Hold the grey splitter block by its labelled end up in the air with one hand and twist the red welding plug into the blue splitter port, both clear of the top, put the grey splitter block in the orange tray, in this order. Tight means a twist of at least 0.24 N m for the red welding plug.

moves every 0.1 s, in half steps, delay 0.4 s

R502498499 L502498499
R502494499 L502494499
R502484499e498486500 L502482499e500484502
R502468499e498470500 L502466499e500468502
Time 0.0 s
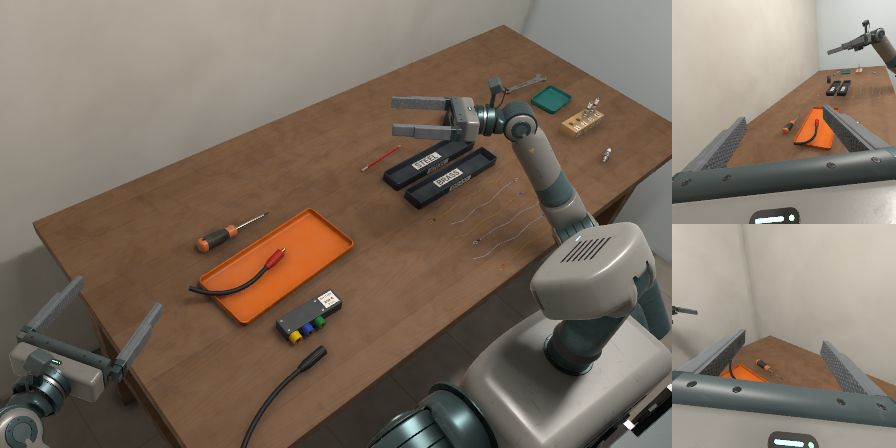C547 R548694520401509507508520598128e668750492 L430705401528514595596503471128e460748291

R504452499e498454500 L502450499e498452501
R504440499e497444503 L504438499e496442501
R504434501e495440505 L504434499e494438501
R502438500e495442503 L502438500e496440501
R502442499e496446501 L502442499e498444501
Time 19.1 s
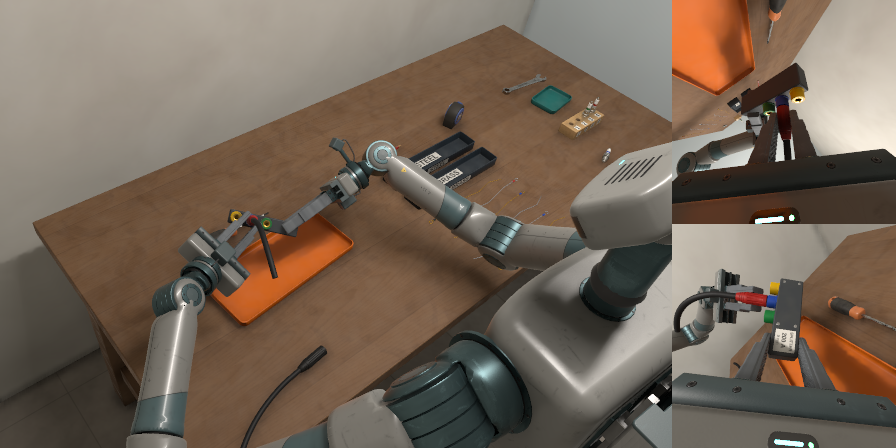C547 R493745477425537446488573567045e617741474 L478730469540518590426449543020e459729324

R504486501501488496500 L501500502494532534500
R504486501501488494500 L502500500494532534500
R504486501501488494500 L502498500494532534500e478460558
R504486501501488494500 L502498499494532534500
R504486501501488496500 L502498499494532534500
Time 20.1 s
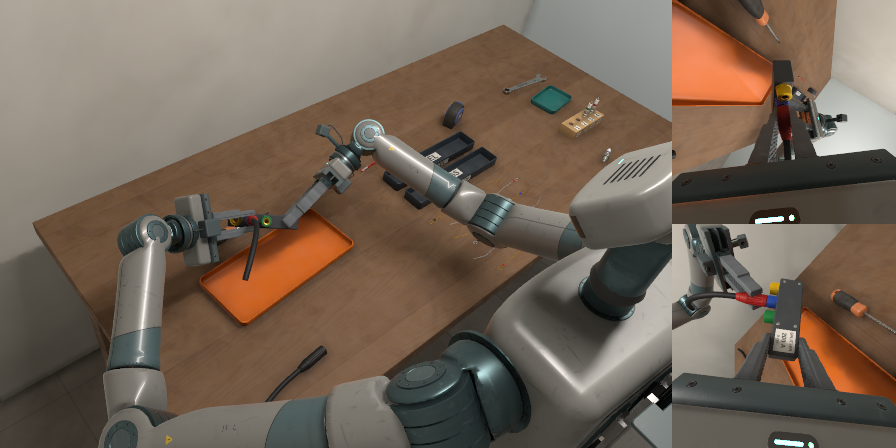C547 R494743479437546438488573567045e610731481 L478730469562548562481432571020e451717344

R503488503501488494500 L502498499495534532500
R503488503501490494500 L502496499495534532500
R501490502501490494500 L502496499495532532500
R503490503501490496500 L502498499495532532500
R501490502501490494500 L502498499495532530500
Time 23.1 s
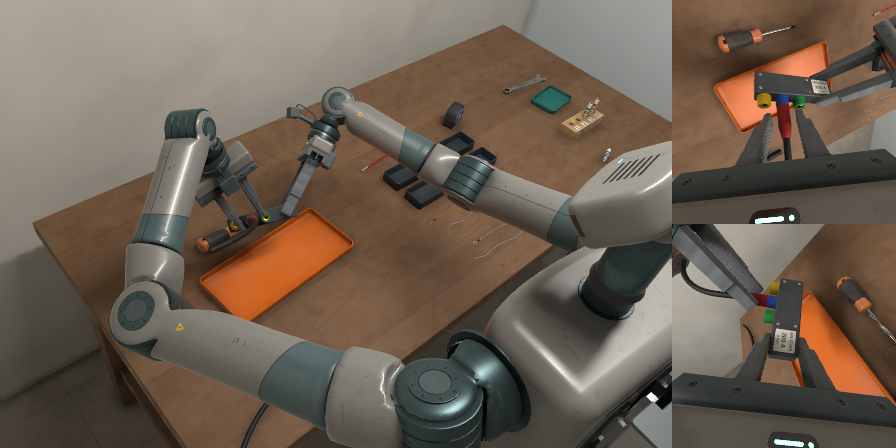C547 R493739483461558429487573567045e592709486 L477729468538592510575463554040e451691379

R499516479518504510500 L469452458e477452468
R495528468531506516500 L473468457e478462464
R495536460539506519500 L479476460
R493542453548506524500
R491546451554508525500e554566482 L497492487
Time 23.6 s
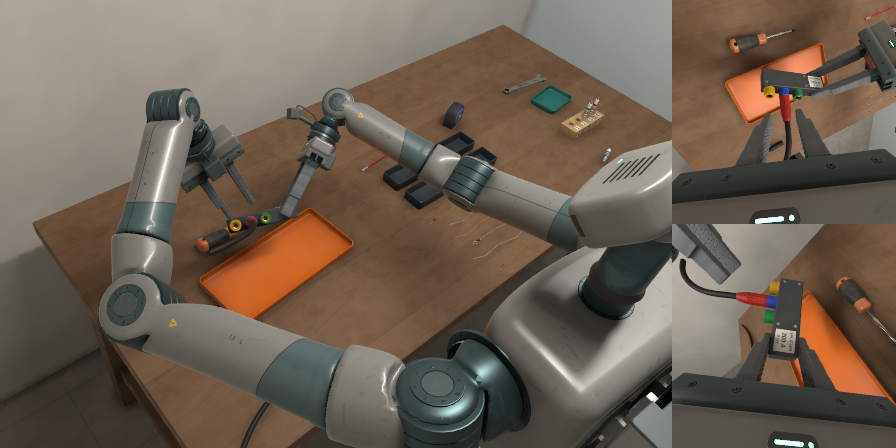C547 R493740482460560431487571569045e592710486 L471717464538592510575463554040e448684377

R491548451556508525500e551566475
R492548455553508527500e544562471 L502498499
R493550461549506526500e538558470
R496552466540504522500e530552468
R497556477527502515500
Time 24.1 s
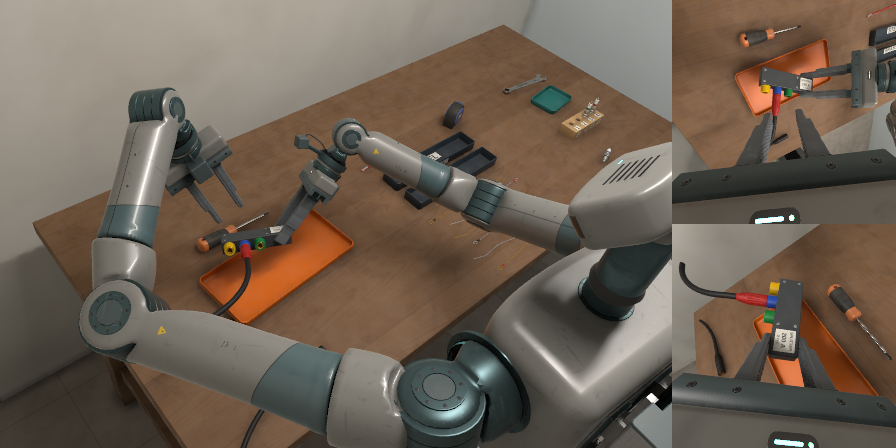C547 R490750473447574458484540590045e605723484 L467713458538592510575463554040e445679371

R501560488
R503558497
R504552499
R504538499499500504500
R502528499
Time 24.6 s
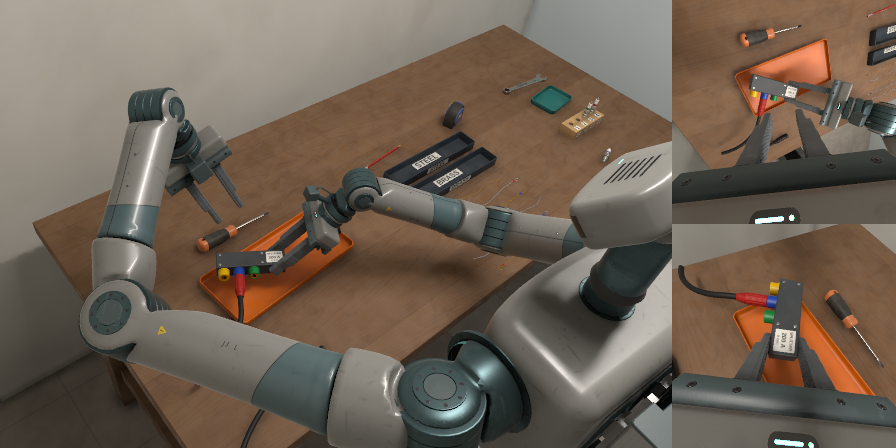C547 R488763466436575486485506599045e613735478 L467713458538592510575463554040e445679371

R504516499
hold
hold
R502500499502500499514
hold
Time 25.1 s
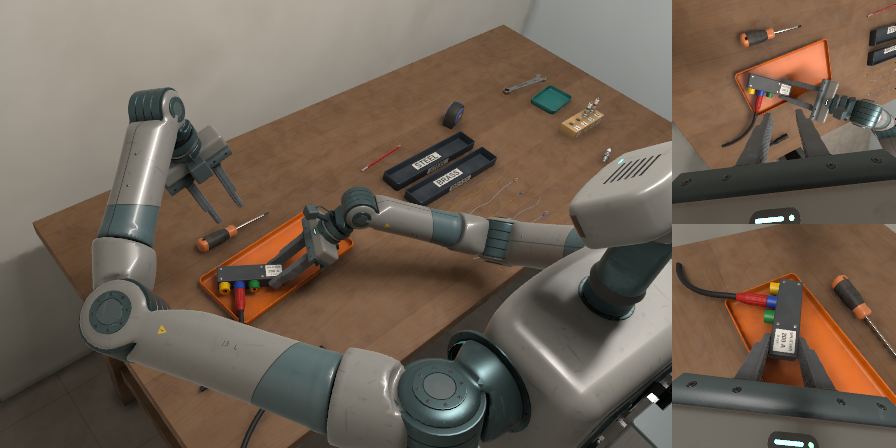C547 R489773466435575486485505599045e616740474 L467713458538592510575463554040e445679371

R502500499500500500500
R502498499
R504496499
R512482501
R520468503
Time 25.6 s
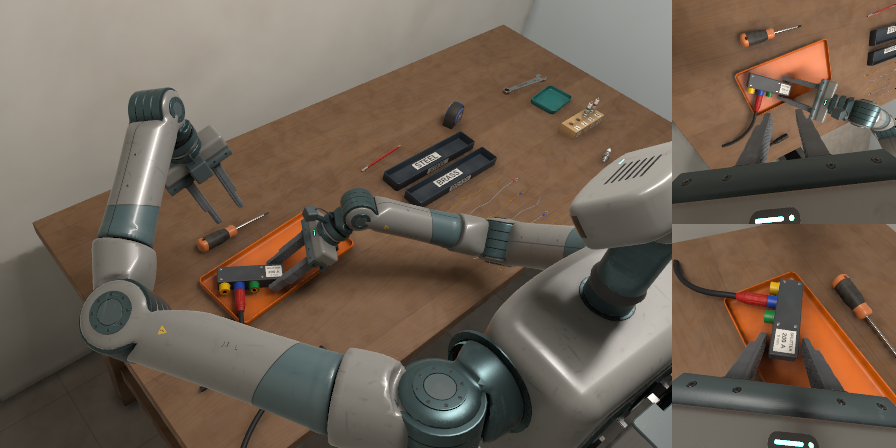C547 R488774466435575487485504599059e615740474 L467713458538592510575463554040e445679371

R532448505
R539434507
R547422509
R553414510
R552414508
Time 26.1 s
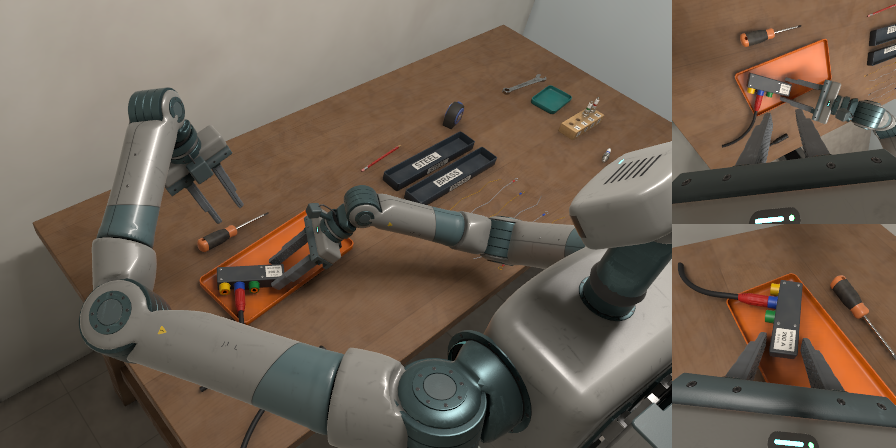C547 R490771466435575487485505599059e617740475 L467713458538592510575463554040e445679371

R549416510
R543424508
R537434507
R532444505
R526454502
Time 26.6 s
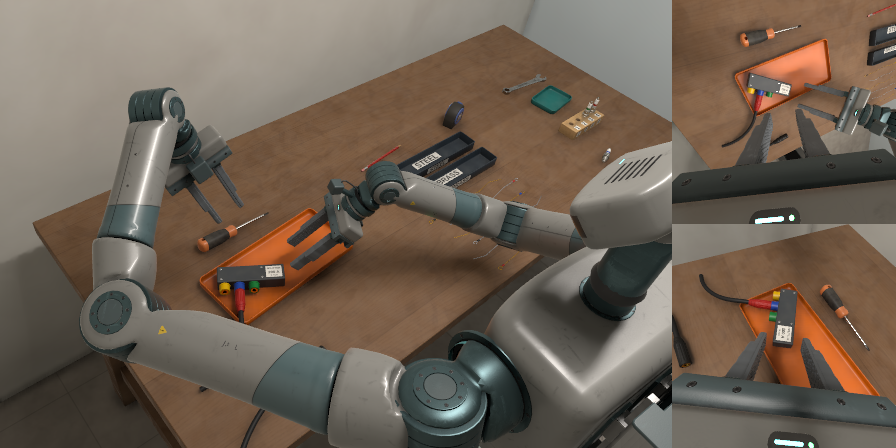C547 R500754469435575487485504599059e623735482 L467713458538592510575463554040e445679371

R518470502
R510484500
hold
hold
hold
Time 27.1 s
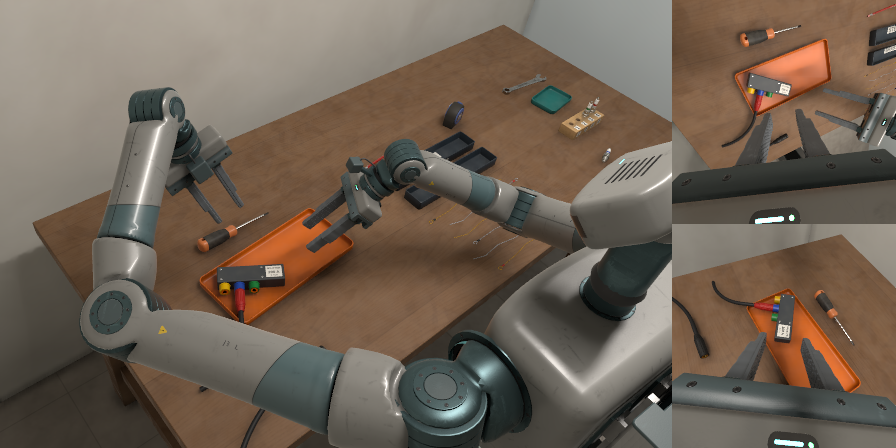C547 R507741470435575487485505599059e627729487 L467713458538592510575463554040e445679371

hold
hold
hold
hold
hold
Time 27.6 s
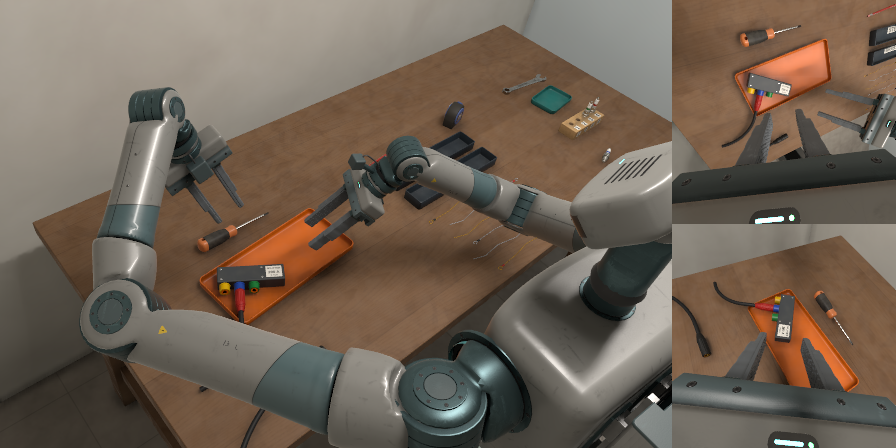C547 R508740470435575486485505599059e627728488 L467713458538592510575463554040e445679371

hold
hold
hold
hold
hold
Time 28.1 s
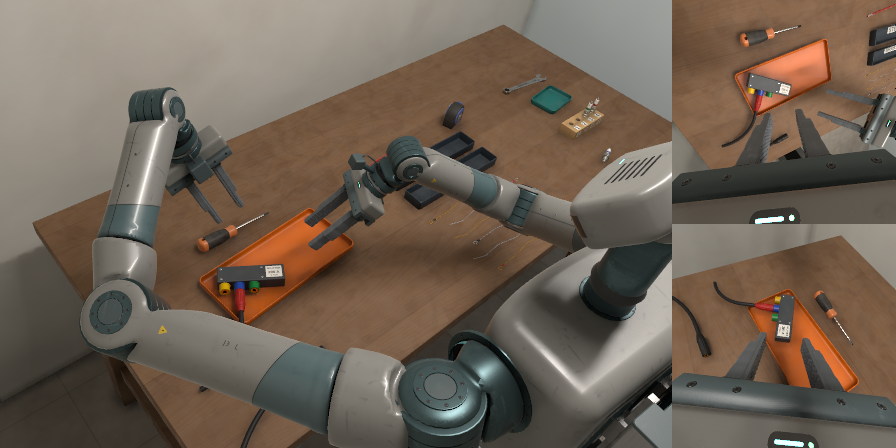C547 R508740470435575486485505599059e627728488 L467713458538592510575463554040e445679371

done
